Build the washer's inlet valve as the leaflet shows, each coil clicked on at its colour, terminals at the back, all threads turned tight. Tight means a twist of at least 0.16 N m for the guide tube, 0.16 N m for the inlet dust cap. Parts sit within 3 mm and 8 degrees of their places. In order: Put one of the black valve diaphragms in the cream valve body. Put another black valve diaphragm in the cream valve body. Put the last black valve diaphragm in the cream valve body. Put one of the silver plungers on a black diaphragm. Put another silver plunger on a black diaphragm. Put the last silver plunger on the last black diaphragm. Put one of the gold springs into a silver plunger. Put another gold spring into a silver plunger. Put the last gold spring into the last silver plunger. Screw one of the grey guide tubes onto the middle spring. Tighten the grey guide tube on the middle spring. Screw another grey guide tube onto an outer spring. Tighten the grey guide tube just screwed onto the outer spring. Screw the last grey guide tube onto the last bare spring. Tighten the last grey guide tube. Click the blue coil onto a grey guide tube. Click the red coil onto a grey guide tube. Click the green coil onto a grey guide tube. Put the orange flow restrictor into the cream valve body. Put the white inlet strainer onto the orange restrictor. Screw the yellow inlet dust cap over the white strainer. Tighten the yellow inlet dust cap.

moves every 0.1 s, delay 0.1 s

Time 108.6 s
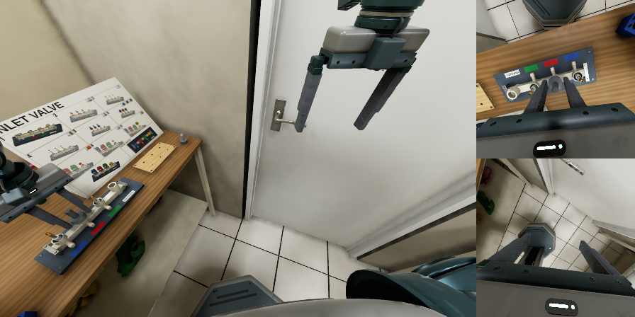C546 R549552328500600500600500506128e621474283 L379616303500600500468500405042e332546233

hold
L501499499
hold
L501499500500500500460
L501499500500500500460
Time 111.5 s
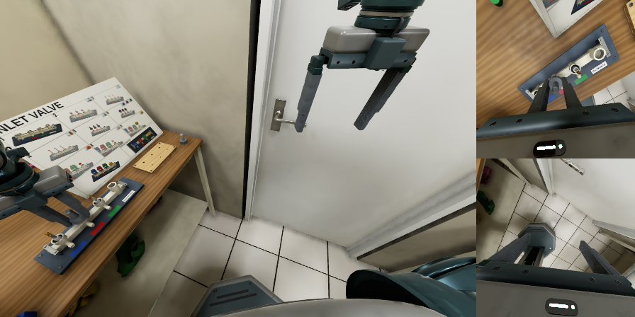C546 R549552328500600500600500506128e621474283 L379616303500600500580500560032e332546233

L500499500500568500500
L500499500500568500500
L500499500500565500510
L500499500500546500500
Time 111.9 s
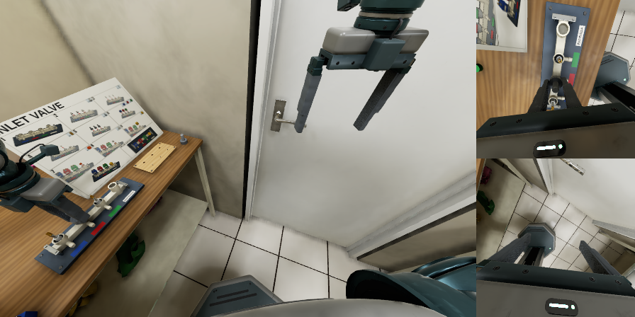C546 R549552328500600500600500506128e621474283 L379616303500600500596500473042e332547233

L501499499500520500500
L501499499501485500500e501496500
L501499498501457500500
L501499499501440500500
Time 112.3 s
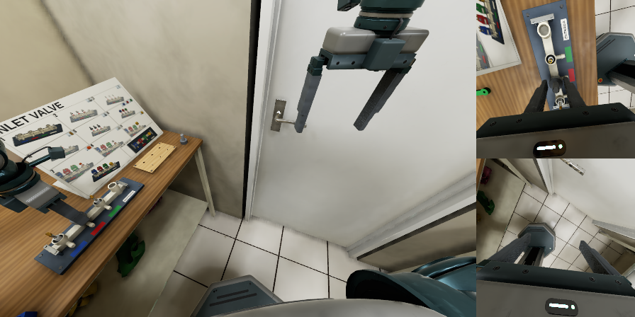C546 R549552328500600500600500506128e621474283 L379616303500600500597500475042e332546233

L501499499500434500500
L501499499500432500500
L500499499500432500500
L500499499500432500500e500498501
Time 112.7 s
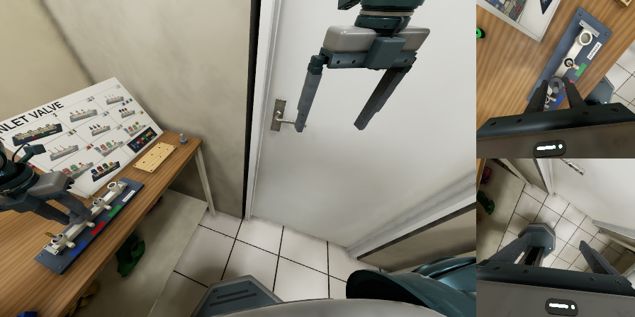C546 R549552328500600500600500506128e621474283 L379616303500600500585500552042e332546233

L501499499500432500500
L501499500500432500500
L501499500500432500500
L501499499501432500500e500498499
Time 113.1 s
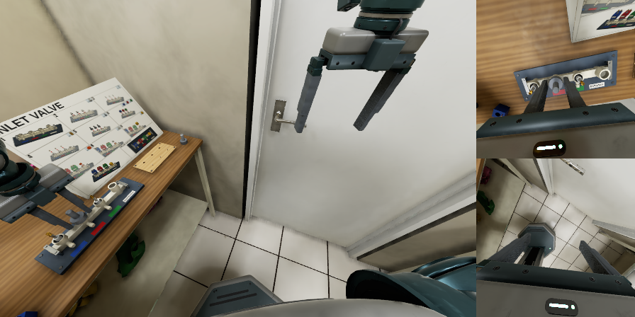C546 R549552328500600500600500506128e621474283 L379617304500600500520500598042e332546233

L501499499501432500500
L501499499501432500500
L501499499500432499500
L500499499500432500500
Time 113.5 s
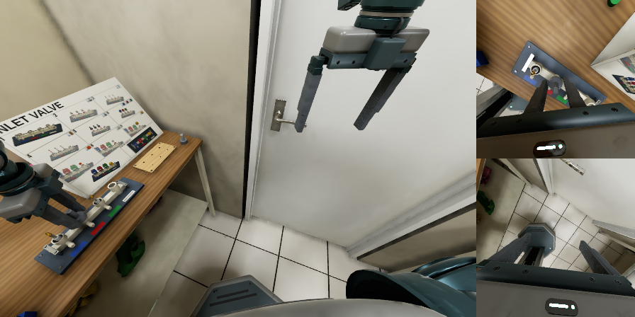C546 R549552328500600500600500506128e621474283 L379616303500600500442500581042e332546233

L500499499500432500500
L501499499501432500500e501498501
L501499499501432500500
L501499499500432500500
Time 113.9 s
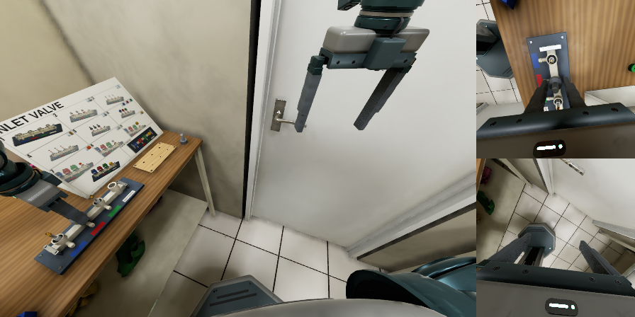C546 R549552328500600500600500506128e621474283 L379616303500600500401500513042e332546233

L501499499500432500500
L501499499500432500500
L501499500500433500500e500497501
L500499499500432500500
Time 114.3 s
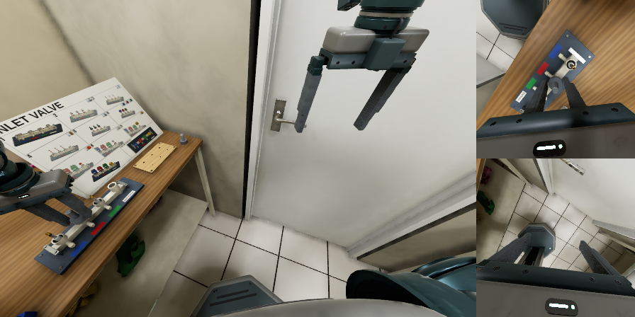C546 R549552328500600500600500506128e621474283 L379616303500600500416500445042e332546233

L500499499500436500500
L501499499500455500500
L501499499500477500500
hold
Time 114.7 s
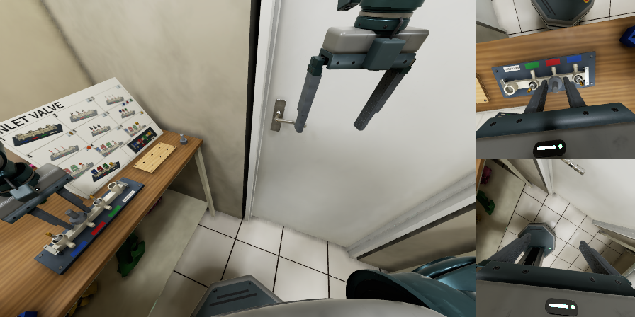C546 R549552328500600500600500506128e621474283 L379616303500600500471500404042e332546233

hold
hold
L501499500500500501460
L501499500500500501460
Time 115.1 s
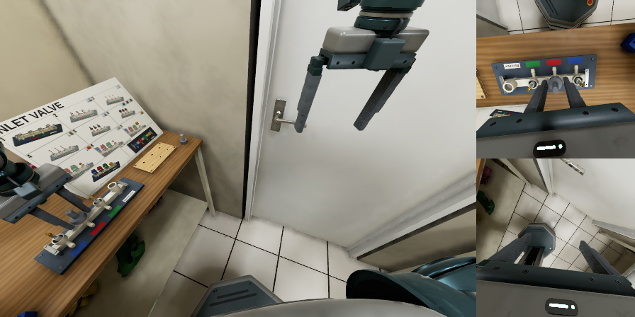C546 R549552328500600500600500506128e621474283 L379616303500600500472500404037e332546233

L501499499500500500490
L501499499500500500490
L501499499500504500490
L501499499500523500500
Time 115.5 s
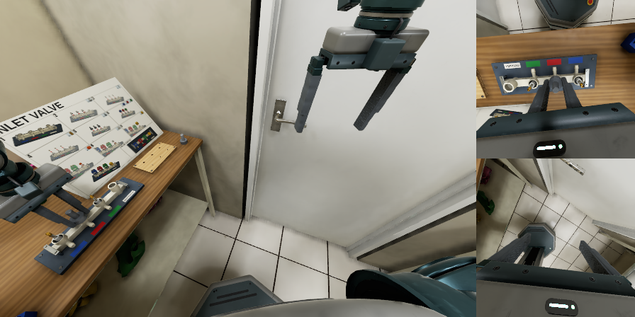C546 R549552328500600500600500506128e621474283 L379616303500600500472500404032e332546233

L501499499500544500500
L501499499500560500500e500497500
L501499499500566500500
L501499499500568500500
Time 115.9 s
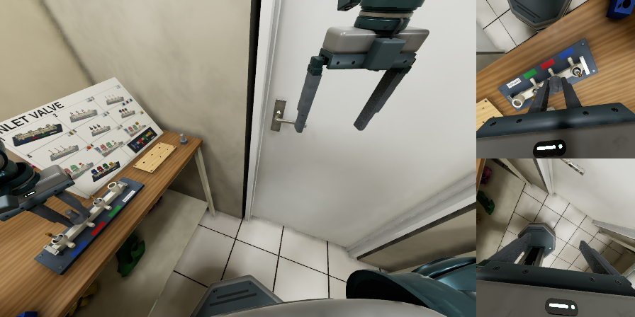C546 R549552328500600500600500506128e621474283 L379616303500600500421500438032e332545233

L500499499500568500500
L500499499500568500500
L500499499500568500500
L500499499500568500500e500497500
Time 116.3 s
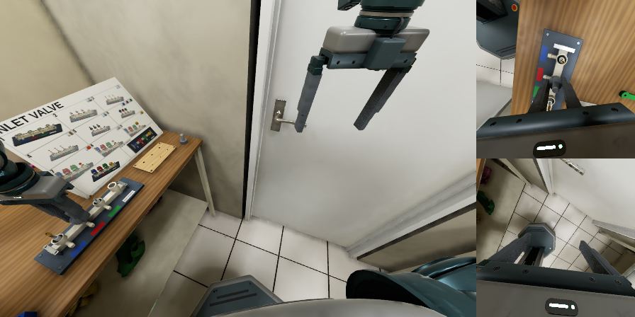C546 R549552328500600500600500506128e621474283 L379616303500600500401500515032e332546233

L500499499500568500500
L500499499500568501500
L500499499500568501500
L500499499500568500500
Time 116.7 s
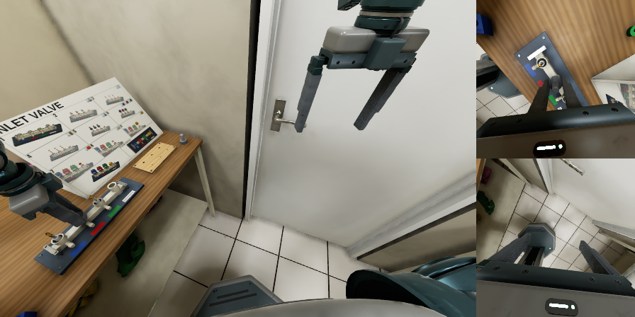C546 R549552328500600500600500506128e621474283 L379616303500600500444500583032e332546233

L500499499500568500500
L500499499500568501500e500498501
L499499499500568501500
L499499499500568501500
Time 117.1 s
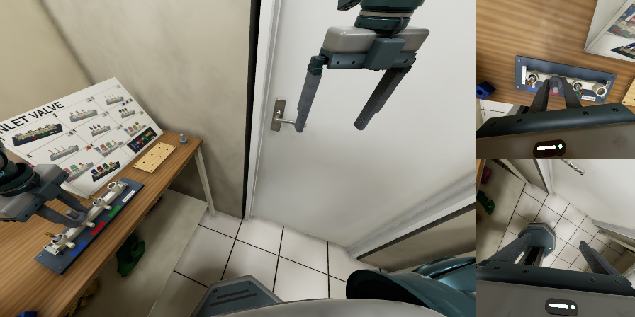C546 R549552328500600500600500506128e621474283 L379616303500600500522500598032e332546233

L499499499500568501500
L499499499500568501500
L500499499500568501500e500497501
L500499500500568500500
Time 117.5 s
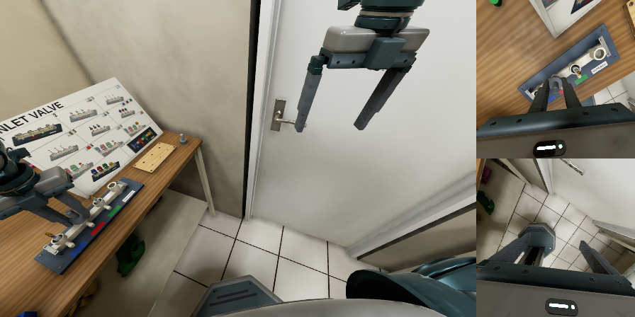C546 R549552328500600500600500506128e621474283 L379617303500600500580500560032e332546233

L500499500500568500500
L500499500500568500500
L500499500501564500510
L500499500501545500500
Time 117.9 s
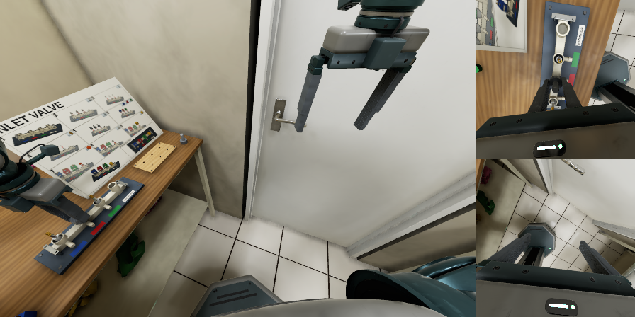C546 R549552328500600500600500506128e621474283 L379617303500600500596500473042e332546233

L500499499500523500500
hold
L501499499500498500500
L501499499500479500500
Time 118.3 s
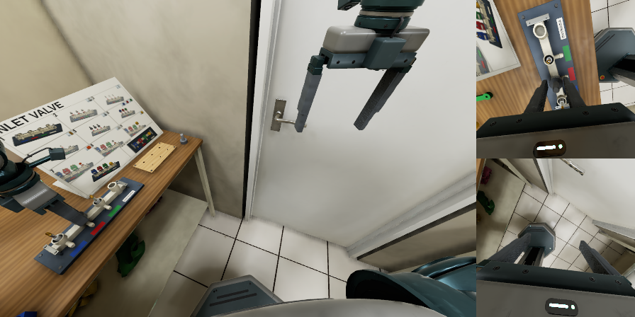C546 R549552328500600500600500506128e621474283 L379617303500600500589500454042e332546233

L501499499500458500500e500496500
L501499499500443500500
L501498499500437500500
L501499499500436500500
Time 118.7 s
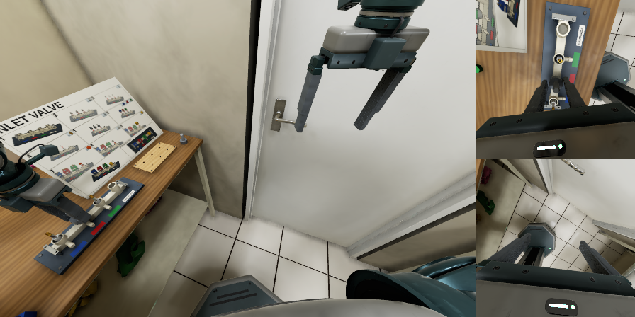C546 R549552328500600500600500506128e621474283 L379617303500600500599500511042e332546233

L501499499500435500500
L501499499500435500500
L501499499500435500500e500499501
L501499499500436500500
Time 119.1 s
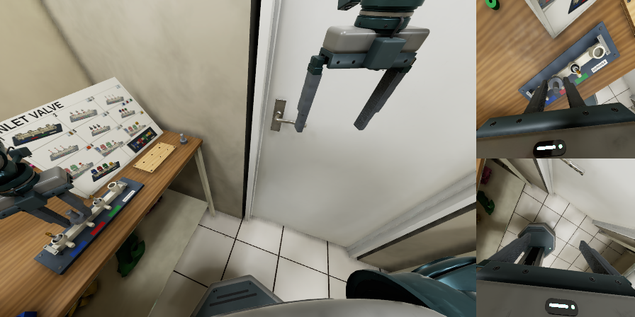C546 R549552328500600500600500506128e621474283 L379617303500600500563500578042e332546233

L500499499500436500500
L500499500500436500500
L500499500500435500500e500499501
L501499499500435500500
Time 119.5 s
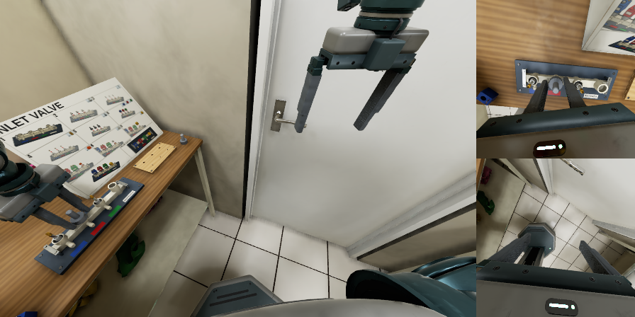C546 R549552328500600500600500506128e621474283 L379617303500600500490500600042e332546233

L501498499501435500500
L501499499500436500500
L501499499500436500500e500496500
L501499499500436500500
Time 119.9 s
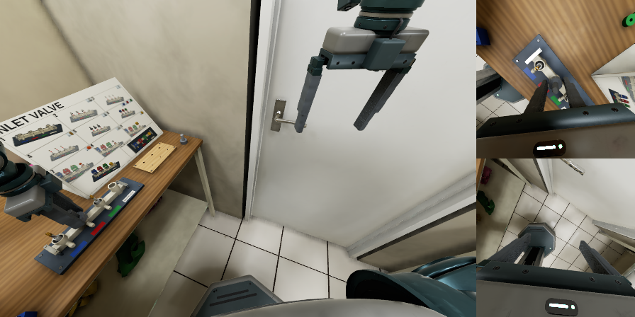C546 R549552328500600500600500506128e621474283 L379617303500600500430500571042e332546233

L501499499500435500500
L501499499500435500500
L501499500500435500500
L501499500500436501500
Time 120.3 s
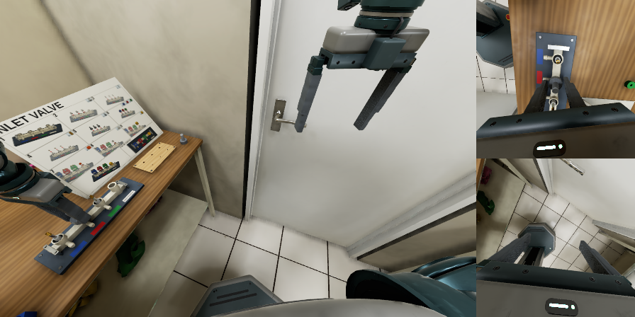C546 R549552328500600500600500506128e621474283 L379617303500600500400500492042e332546233

L501499499500436501500
L501499499500436500500e501497502
L500499499501435500500
L500499499501435500500
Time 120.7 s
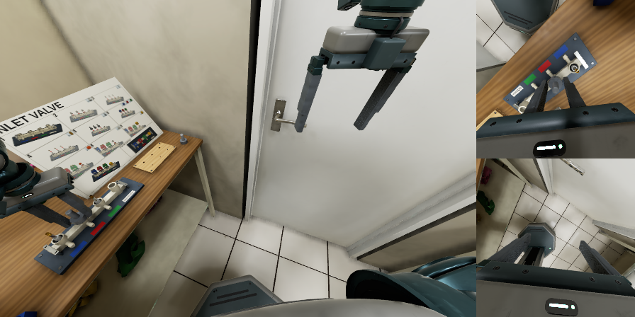C546 R549552328500600500600500506128e621474283 L379617303500600500427500431042e332546233

L501499499500439500500
L501499499500457500500
hold
hold
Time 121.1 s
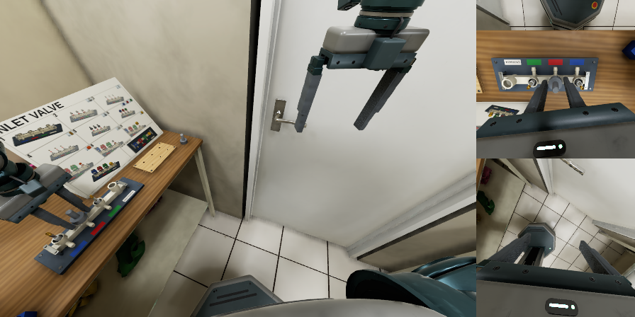C546 R549552328500600500600500506128e621474283 L379617303500600500485500401042e332546233

hold
hold
L501498499500500500460
L501499500500500500460
L501499499500500500467
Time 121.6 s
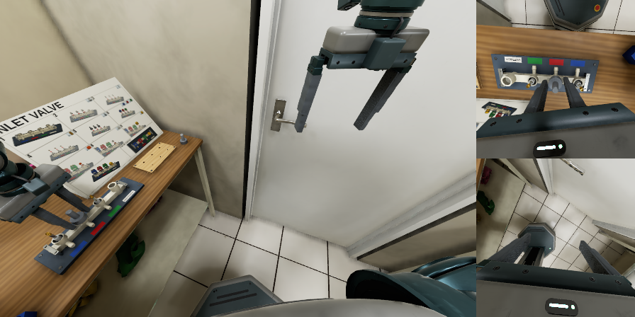C546 R549552328500600500600500506128e621474283 L379617303500600500486500401032e332546233

hold
L501499499500503500500
L501499499500522500500
L501499499500543500500
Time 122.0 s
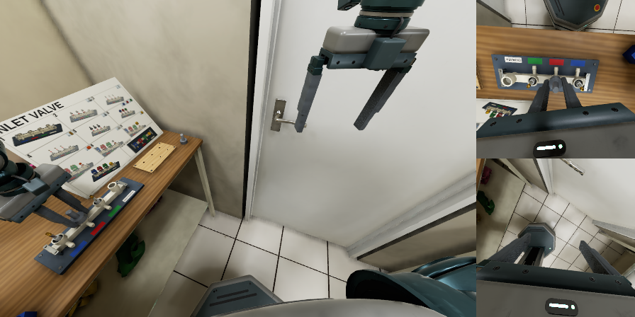C546 R549552328500600500600500506128e621474283 L379617303500600500479500402032e332546233

L501499499500559500500e500496500
L501499499500564500500
L501499499500566500500
L500499499500566500500
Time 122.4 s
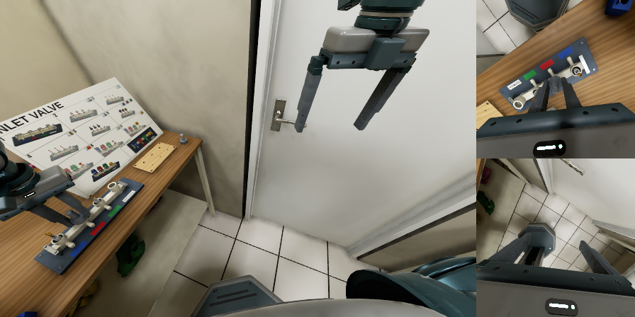C546 R549552328500600500600500506128e621474283 L379617303500600500426500433032e332545233

L500499499500566500500
L500499499500566501500
L500499499500566501500
L500499499500566501500e500498501
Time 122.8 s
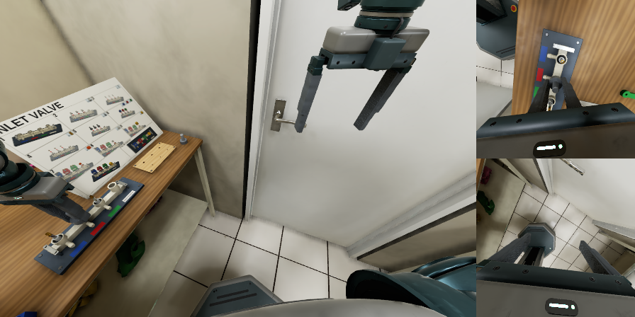C546 R549552328500600500600500506128e621474283 L379617304500600500400500506032e332546233

L500499499500566501500
L500499499500566501500
L500499499500566501500
L500499499500566501500
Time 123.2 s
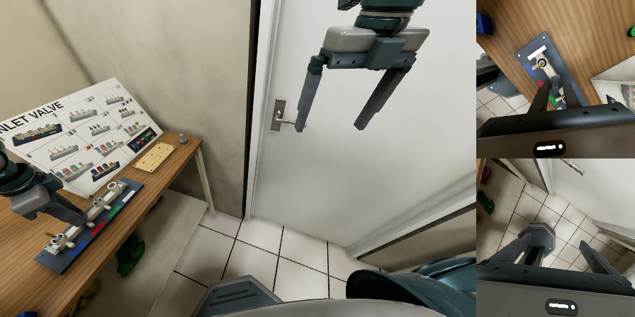C546 R549552328500600500600500506128e621474283 L379617303500600500442500582032e332546233

L500499499500566501500e500497501
L499499499500566501500
L499499499500566500500
L499499499500566500500
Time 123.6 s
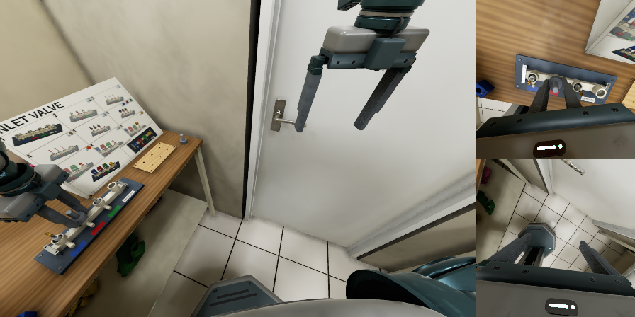C546 R549552328500600500600500506128e621474283 L379617303500600500518500598032e332546233

L499499499500566501500
L500499499501567501500
L500499499501567501500e501496501
L500498500500566500500
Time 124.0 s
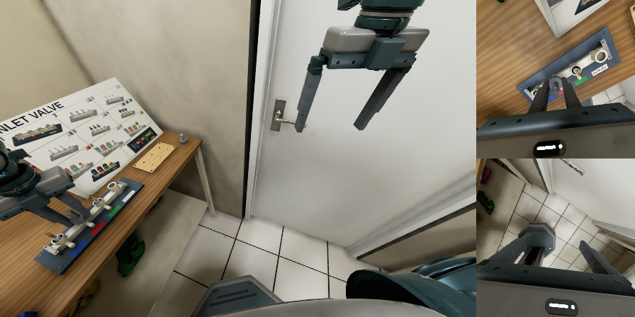C546 R549552328500600500600500506128e621474283 L379617303500600500577500564032e332546233

L500498499500566500500
L500498499500563500500
L500499499500547501500
L500499499500526501500
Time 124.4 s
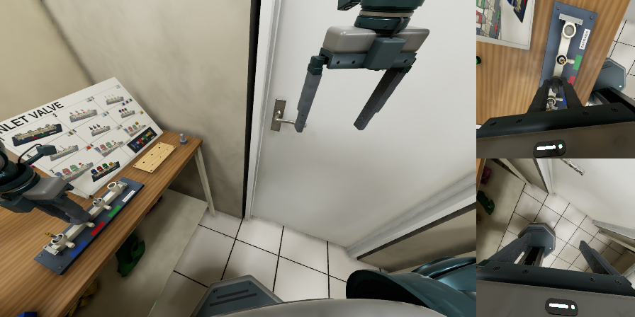C546 R549552328500600500600500506128e621474283 L379617303500600500599500489033e332546233

hold
L500499499500503500500
hold
hold
L500499499500501500510
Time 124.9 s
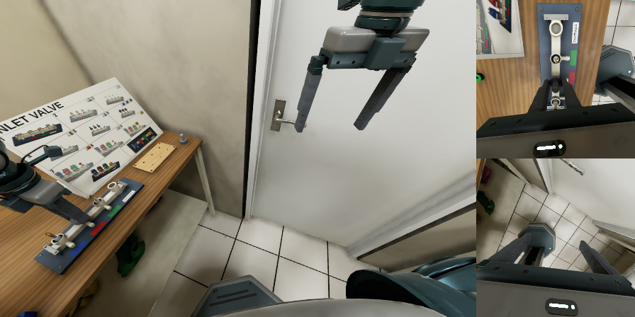C546 R549552328500600500600500506128e621474283 L379617303500600500598500481032e332546233

hold
hold
hold
hold
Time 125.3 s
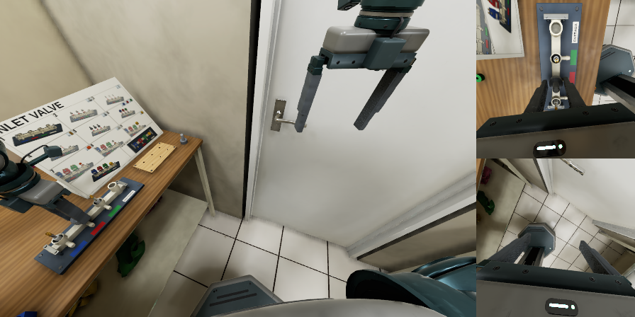C546 R549552328500600500600500506128e621474283 L379617303500600500598500480042e332546233

hold
L501499499500480500500
L501499499500460500500
L501499499500445500500
L501499499501441500500
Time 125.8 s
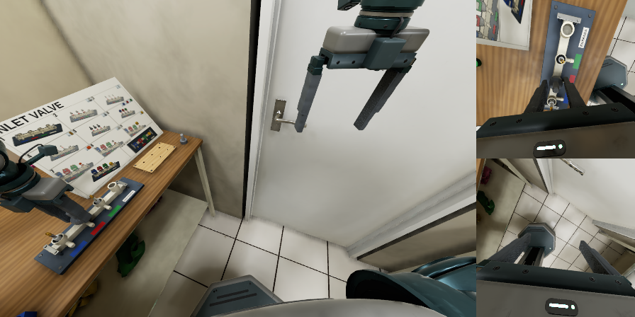C546 R549552328500600500600500506128e621474283 L379617303500600500599500517042e332546233

L501499499500441500500e500496500
L500499499500441500500
L500498500500441500500
L501499500500440500500
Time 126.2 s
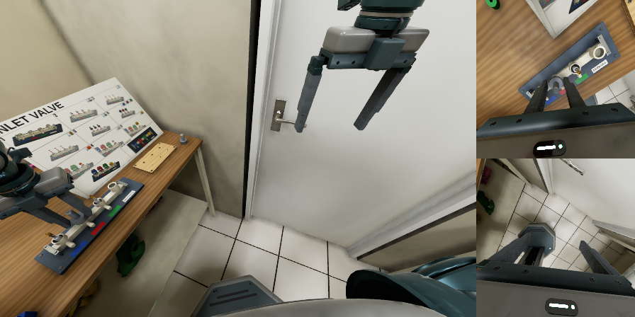C546 R549552328500600500600500506128e621474283 L379617303500600500564500577042e332546233

L501499499500440500500
L501499499500444500500
L501499499500461500500
L501499499500480500500
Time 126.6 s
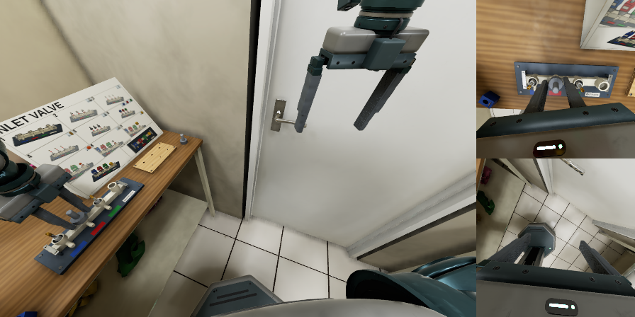C546 R549552328500600500600500506128e621474283 L379617303500600500504500600042e332546233

hold
hold
hold
L501499499501500500460
L501499499501500500460
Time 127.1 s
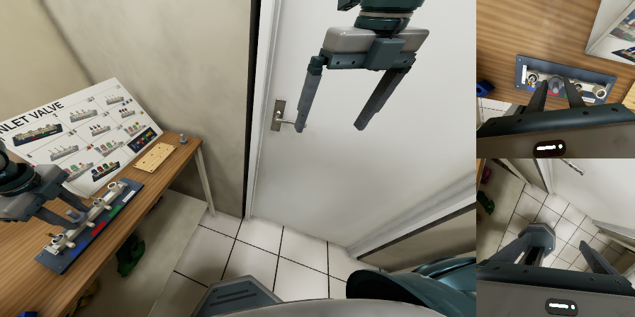C546 R549552328500600500600500506128e621474283 L379617303500600500498500600042e332546233

L501499499500500500467
hold
L501499499500503500500
L501499499501519500500
L501499499500538500500e500498501
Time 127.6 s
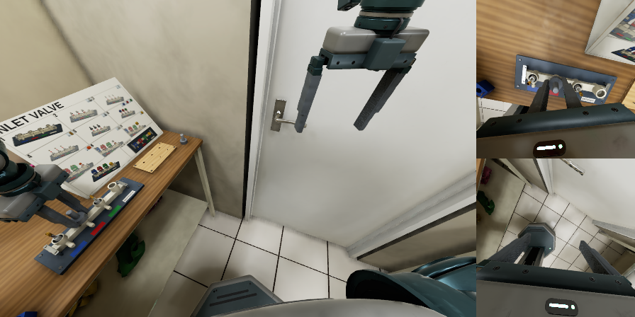C546 R549552328500600500600500506128e621474283 L379617303500600500498500600033e332546233

L500499499500553500500
L500499499500558501500
L501499499500560501500
L501499498500560501500
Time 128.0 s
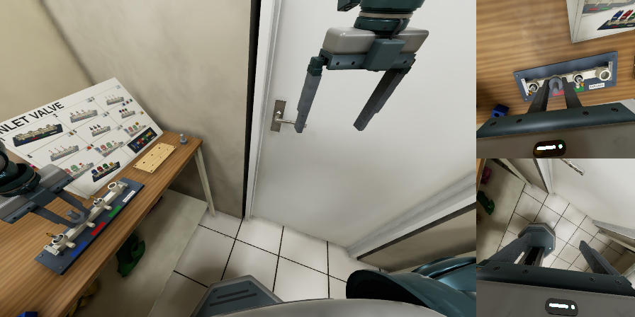C546 R549552328500600500600500506128e621474283 L379617303500600500555500584033e332547233

L501499498500560500500e501497501
L500499499500560500500
L500499499500560500500
L500499499500556501500
